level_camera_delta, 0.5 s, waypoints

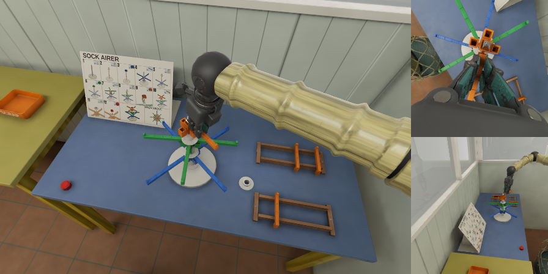R -17 506 408, -15 97 18, 77 0 64, 11. Camera 1552, 1 80 59, 100 -1 0

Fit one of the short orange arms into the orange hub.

R501523499503500502489
